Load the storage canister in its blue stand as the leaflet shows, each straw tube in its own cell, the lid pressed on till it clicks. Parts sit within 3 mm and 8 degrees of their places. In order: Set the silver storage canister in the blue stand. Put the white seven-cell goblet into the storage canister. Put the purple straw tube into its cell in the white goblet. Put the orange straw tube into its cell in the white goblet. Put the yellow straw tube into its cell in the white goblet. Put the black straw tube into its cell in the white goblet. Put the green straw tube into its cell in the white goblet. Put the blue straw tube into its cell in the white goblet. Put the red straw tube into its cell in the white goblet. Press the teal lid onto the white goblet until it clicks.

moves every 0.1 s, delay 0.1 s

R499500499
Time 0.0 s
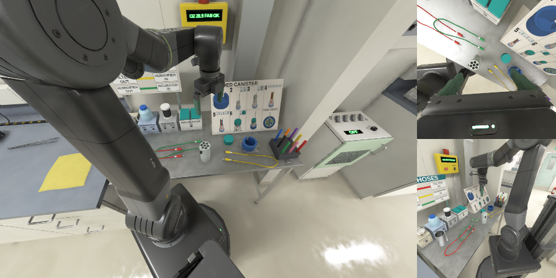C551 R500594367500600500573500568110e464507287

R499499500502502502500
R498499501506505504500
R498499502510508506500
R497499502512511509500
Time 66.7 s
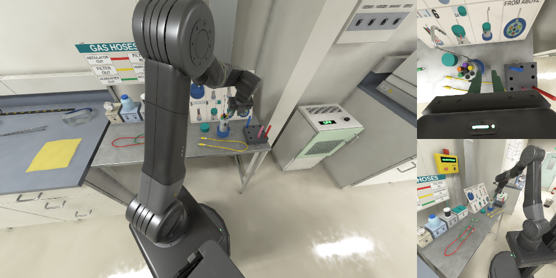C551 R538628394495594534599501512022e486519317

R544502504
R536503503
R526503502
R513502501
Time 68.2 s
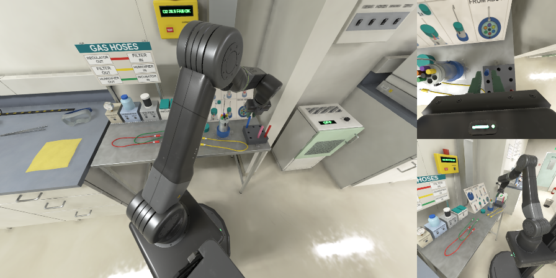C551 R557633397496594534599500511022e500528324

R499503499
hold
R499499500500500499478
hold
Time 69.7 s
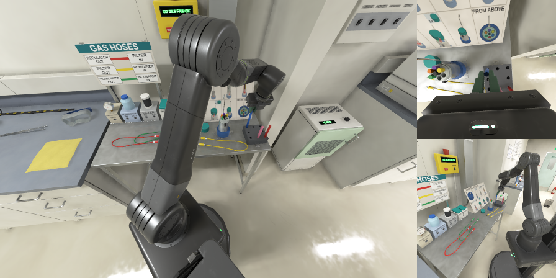C551 R557621397496594534599500511010e497526321

R474454497
R461465496
R451476495
R448482494
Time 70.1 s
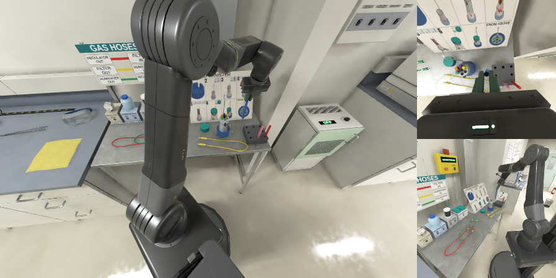C551 R545603395497594534599499511010e487518313

R452485495
R463495496
R476505497
R488507498
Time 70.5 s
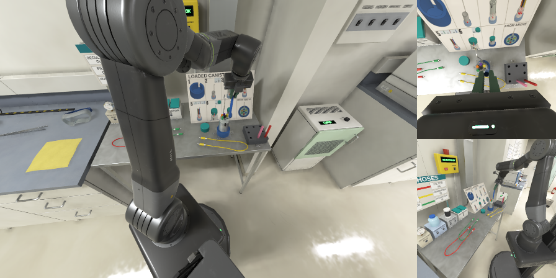C551 R527599394497594534599499511010e477512304

hold
hold
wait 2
R499501500
R499503499
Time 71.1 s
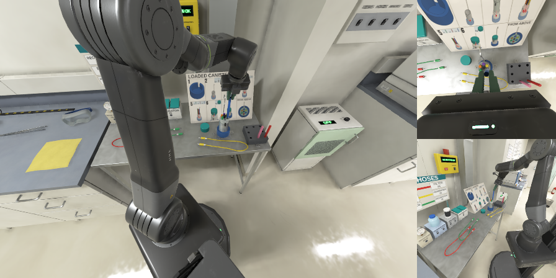C551 R525601393496594534599500511010e475512303

R499505499
R500505499
R500504499
hold
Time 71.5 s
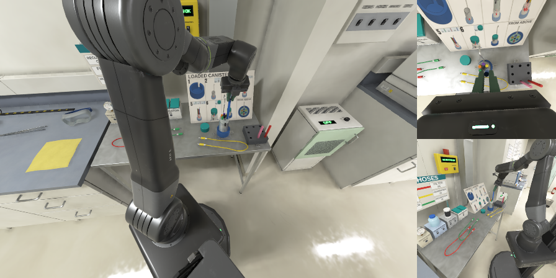C551 R525603393496594534599500511010e476512304

hold
R499499500
hold
hold
R499512499
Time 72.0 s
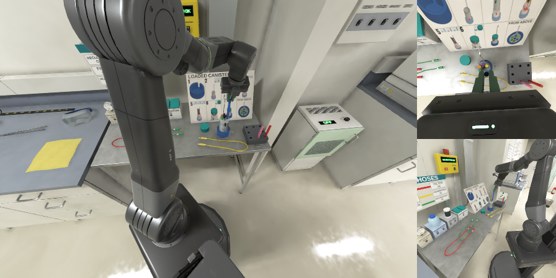C551 R525603393496594534599500511010e476512304

R499525499
R499537500
R499542500
R499540499
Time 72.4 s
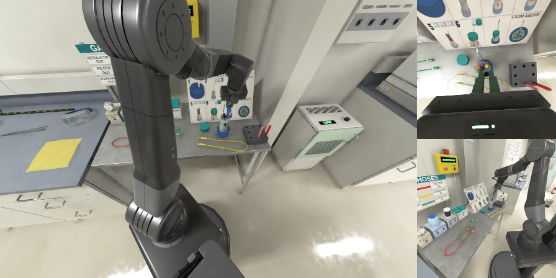C551 R525615393496594533599500512010e477514308

R499533499
R500522499
R499514499500500500510
R499506499501500500508
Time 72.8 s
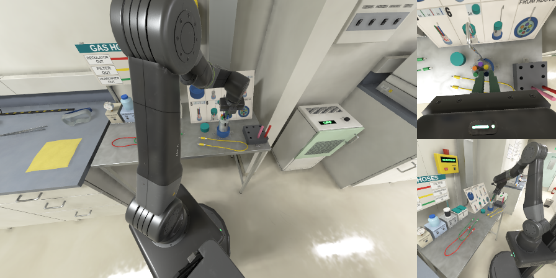C551 R525628393496594534599500511010e481517314

hold
R500499499500500500500
R500499499
hold
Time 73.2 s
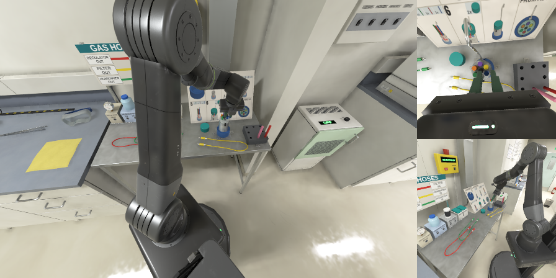C551 R525629393496594534599500511018e481517315

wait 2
R508494497
R519490494500500500503
R534492490
R545498487500500500504
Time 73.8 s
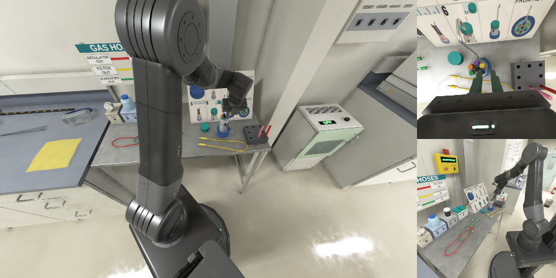C551 R529627392496594534599500511018e483517314

R552502485
R553502485
R552501485
R552501485
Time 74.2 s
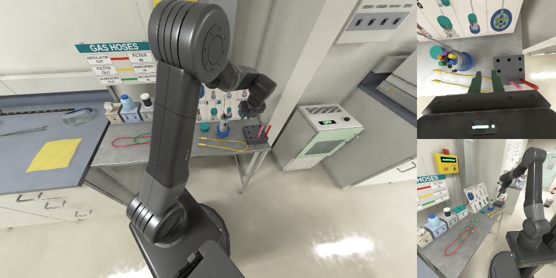C551 R550627386496594534599500512022e493521315

R551502485
R548502486
R539502488
R529503491
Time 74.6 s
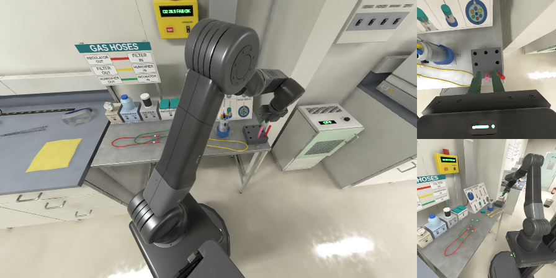C551 R572628380496594534599501512022e506527316

R515502495
R505501499
R499500500
hold
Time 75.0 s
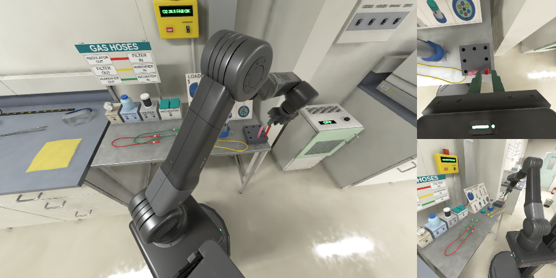C551 R581629378496594534599500511022e511530317

hold
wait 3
R498500501
hold
hold
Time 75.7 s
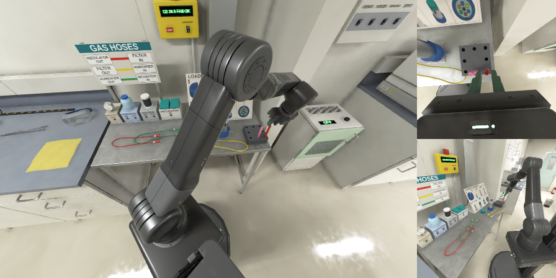C551 R580630378496594534599500511022e511530317

hold
R498505500
R498511500
R498512500
R499507500
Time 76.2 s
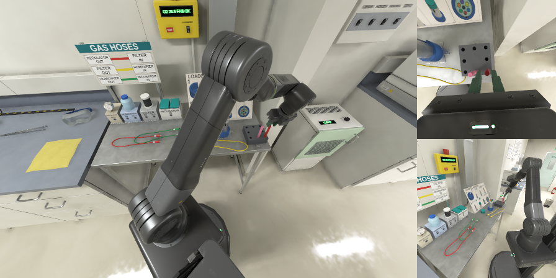C551 R580632378496594534599500511022e512531318

R499502500
hold
R499499500500500500478
hold
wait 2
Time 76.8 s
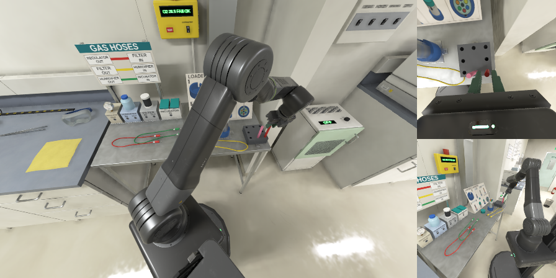C551 R580634379496594534599500511022e512532318

hold
hold
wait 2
R499486500
R499471500
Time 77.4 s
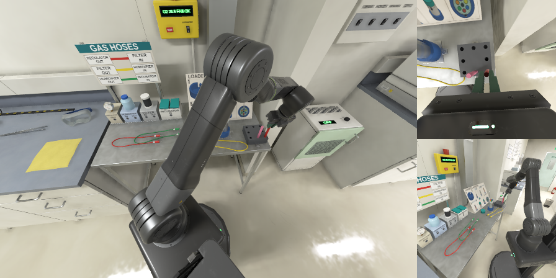C551 R580634378496594534599500511010e512532318

R498457499
R497450499
R496445501
R491447502
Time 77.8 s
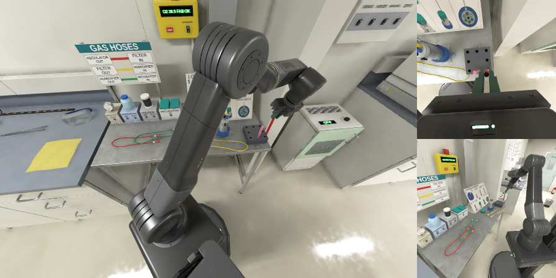C551 R580615378496594534599500511010e508527314

R475459505
R460472508
R449483511
R446489511
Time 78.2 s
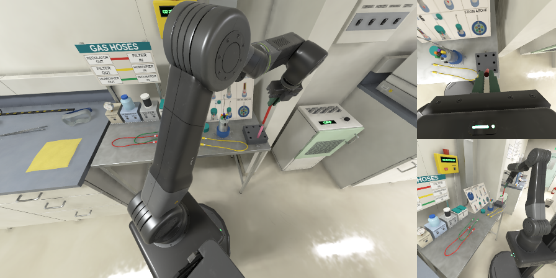C551 R568599381496594534599500511010e498520310

R445492511
R445492511
R445492512
R446493512
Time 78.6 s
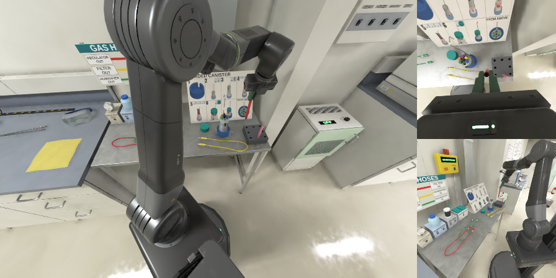C551 R545596386496594534599500511010e484514305

R448498511
R452504509
R467512506
R483518503
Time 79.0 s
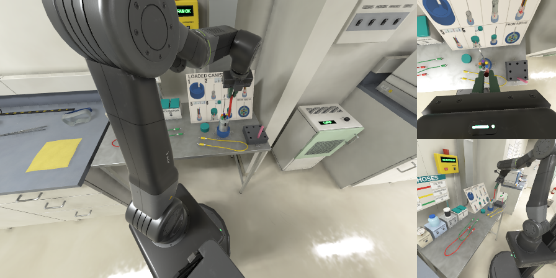C551 R524596391496594534599500511010e474511300

R494514501
R498506500
hold
hold
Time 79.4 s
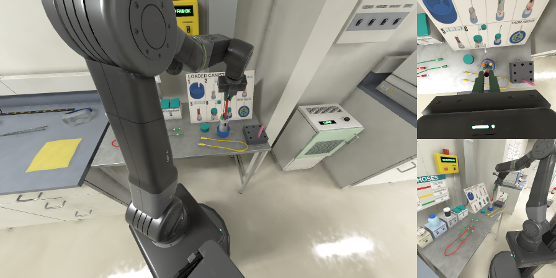C551 R522601391496594534599500511010e474511301

hold
R499499499
hold
R499499498
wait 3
R500500499
R500503499
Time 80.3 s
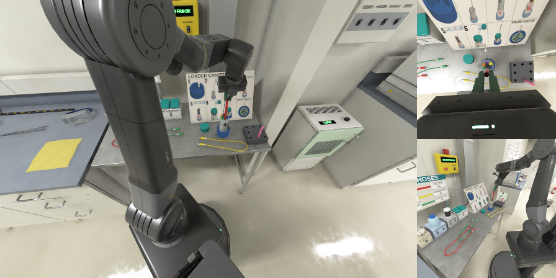C551 R522601391496594534599500511010e473511301

R499505499
R499505499
R499504499
hold
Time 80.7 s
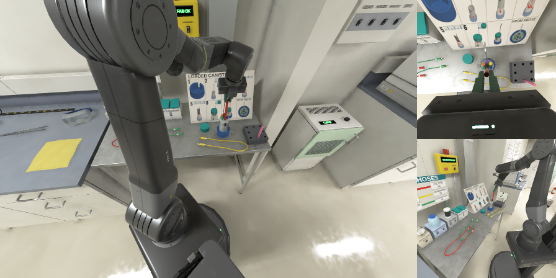C551 R522603391496594534599500512010e474511301

hold
hold
R499511500
R499525500
R499538500
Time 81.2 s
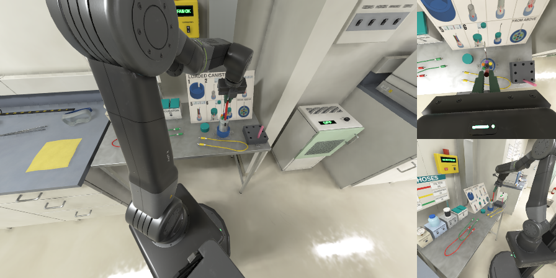C551 R522605391496594534599500511010e474511302

R499542499
R500540499
R500532499
R499522499
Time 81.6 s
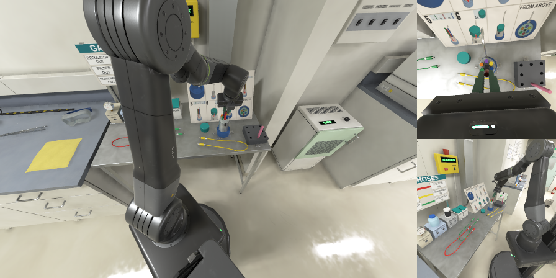C551 R522622391496594534599500511010e478514310

R499514499500500500510
R499506498500500500508
hold
R499499499
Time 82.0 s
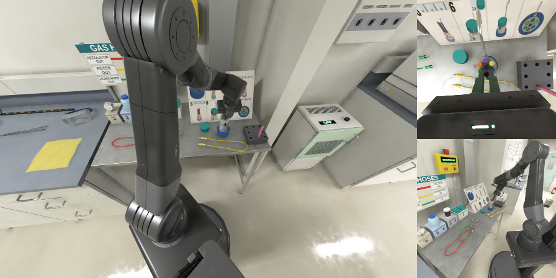C551 R522629391496594534599500511010e479516313

hold
hold
hold
hold
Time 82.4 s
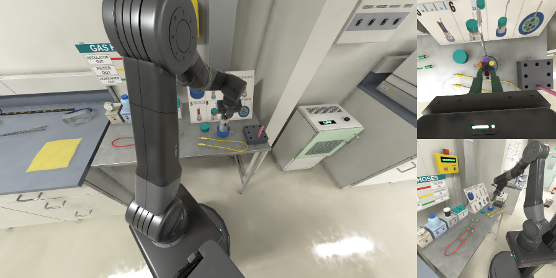C551 R522629391496594534599500511018e479516313

R495490501500500500503
R489482504500500500537
R474486509
R461497513500501500540
R453504516500501499527
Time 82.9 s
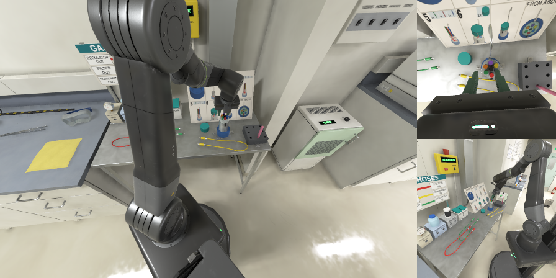C551 R516624393496594534599500511048e476515311

R453509516500500500518
R461521513
R473533509
R484543505
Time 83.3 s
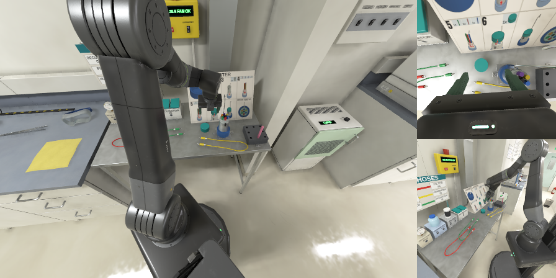C551 R498629400496594533599500511084e470515315

R492547501501500500500
R497541500
R499530499
R500517498
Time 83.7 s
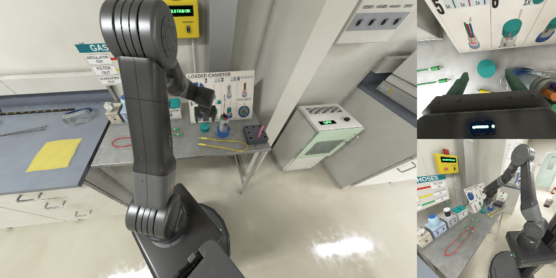C551 R494648401496594534599500511084e470522327

R500506498
R500500499
hold
hold
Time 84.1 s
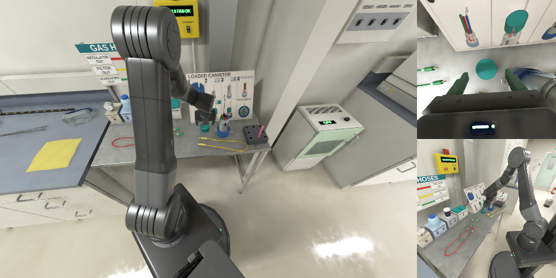C551 R494653401496594534599500511084e470524330

hold
hold
R500499499
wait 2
R499507502
R499514505
R499519505
R499518503
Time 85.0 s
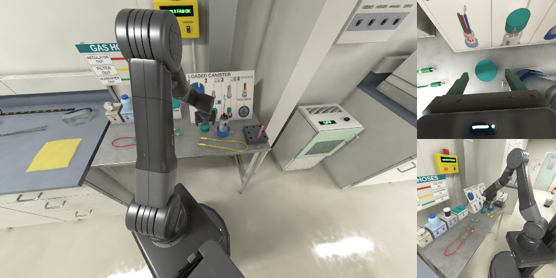C551 R494656402496594534599500511084e471526333

R499515501
R499511499
R499506499
hold
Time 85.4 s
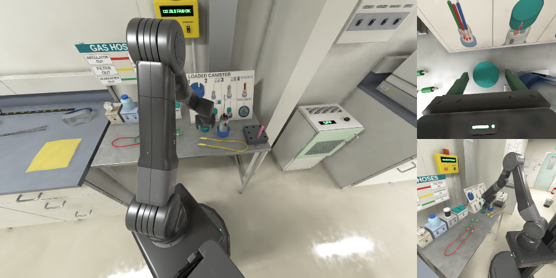C551 R494663403496594534599500511084e472529338

R500499499
R500499499500500500460
R500499499500500500460
R500499499500500500460
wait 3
R499500499
hold
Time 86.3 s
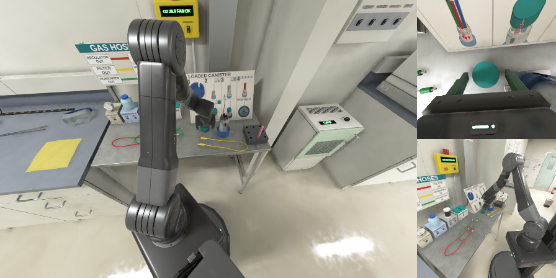C551 R494663403496594534599500511084e472530338

hold
R500499499500500500460
R500499499500500500490
R500499499500500500490
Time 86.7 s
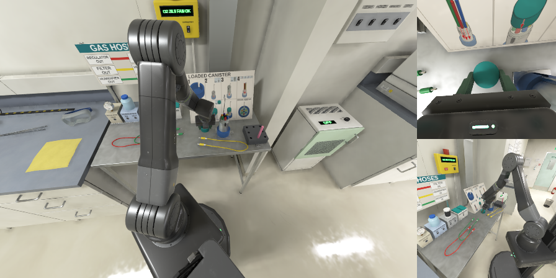C551 R493663403496594534599500511055e472530338

R500499499500500500490
R500499499500500500490
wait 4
R499486499
R499472499
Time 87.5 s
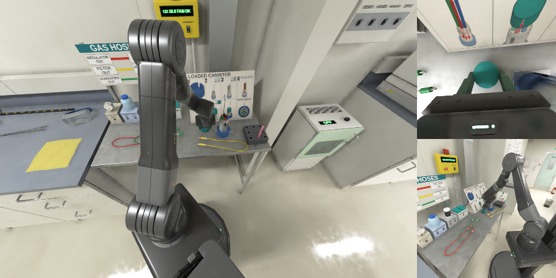C551 R494663403496594533599500511054e472530338

R499458499
R500450499
R503445496
R507447490
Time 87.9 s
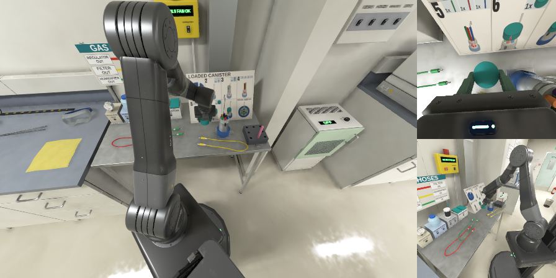C551 R494644403496594534599500511054e470522327

R515456481
R523466474
R534474476
R543480484
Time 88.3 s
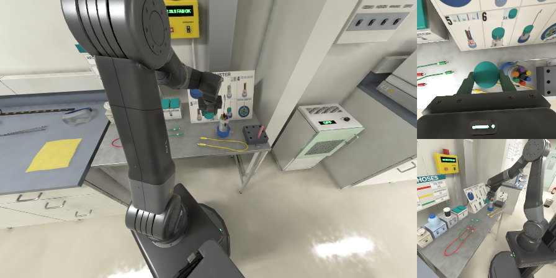C551 R501627395496594534599500511054e470514312

R545488496
R541496505
R528508506
R514516503
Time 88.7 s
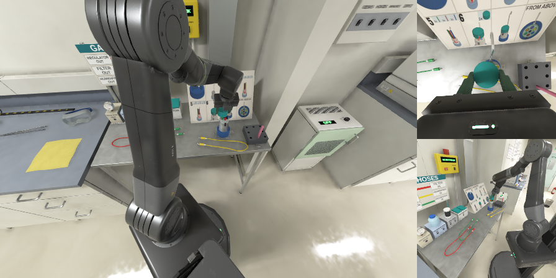C551 R520623394496594534599501511054e476515311

R504513501
R500505500
hold
hold
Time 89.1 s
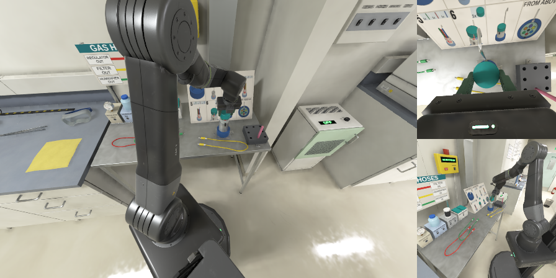C551 R522627395496594534599500511056e479517314

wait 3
R499501499
R499503499
R499505499
R499505499
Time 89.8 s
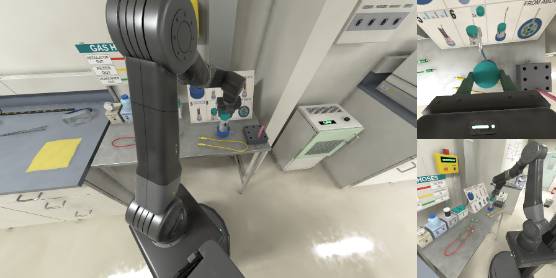C551 R522628395496594534599500511057e479517315

R499505499
R499505500
R500505500
R500505499
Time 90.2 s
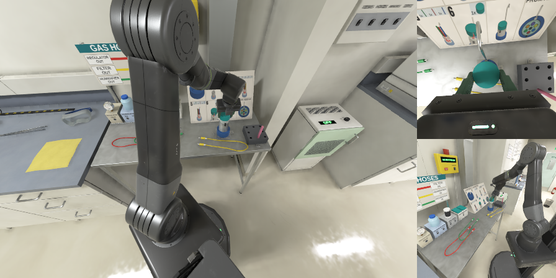C551 R522631395496594534599500511057e480518316

R499505499
R499505499
R499505499
R500506499
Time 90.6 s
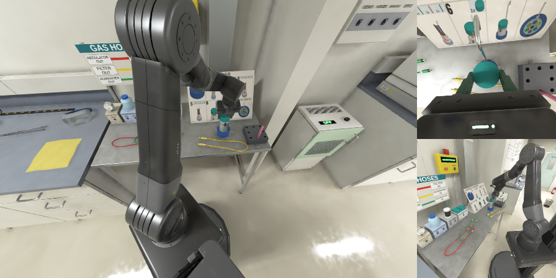C551 R522633395496594534599500511057e480518317

R500507499
hold
hold
R499503499
R499500499499500499515
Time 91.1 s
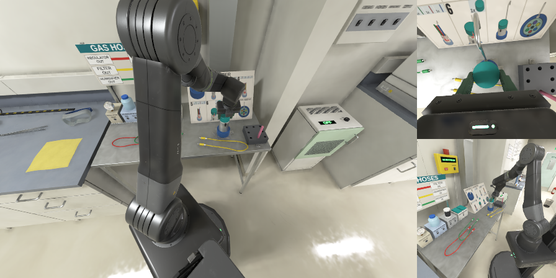C551 R522633395496594535599500511057e481518318

hold
R500499499
hold
hold
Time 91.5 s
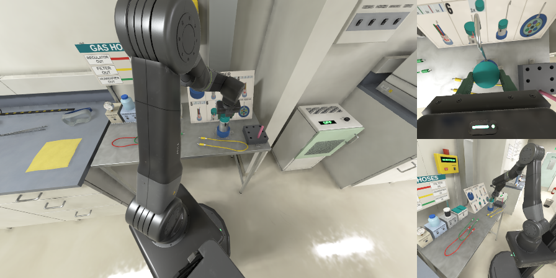C551 R522633395496594534599500511057e480518317

hold
R499498499
R499490497
R500480492
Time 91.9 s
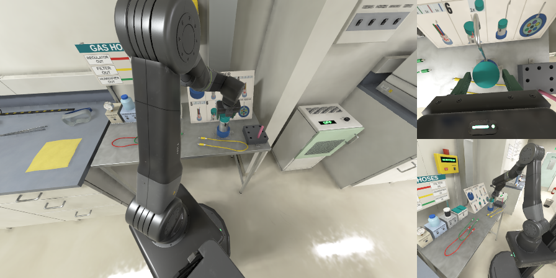C551 R522633394497594534599500511072e480518317

R501473481
R502470471
R503473468
R503479471
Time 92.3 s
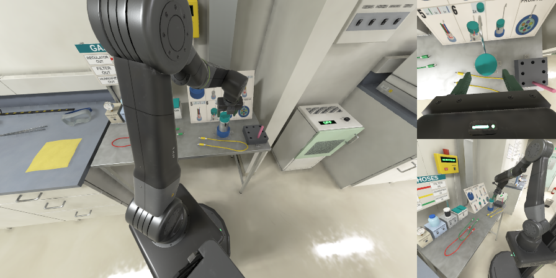C551 R522623387497594534599500511072e477514307

R502486478
R500491485
R499495493
hold
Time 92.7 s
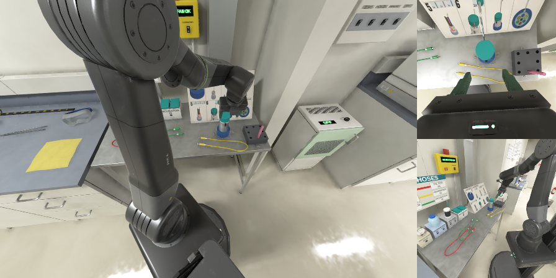C551 R524616378497594534599500511072e474510298

hold
R499500499
hold
hold
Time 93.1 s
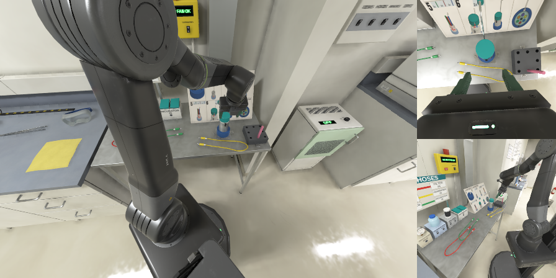C551 R524615377497594534599500511072e474510298

hold
hold
hold
hold
